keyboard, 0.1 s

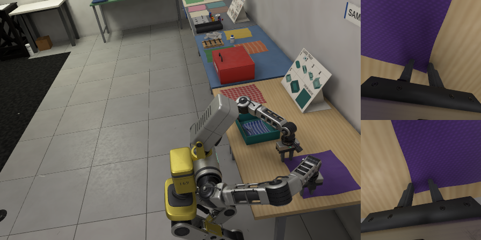R 439 1192 894, 0 100 3, 100 0 6, 36. L 414 1192 1129, 1 100 -3, -99 0 -16, 34. Base. Camera 2006, -9 59 80, 99 15 0

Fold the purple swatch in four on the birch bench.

R> x3 L> x1
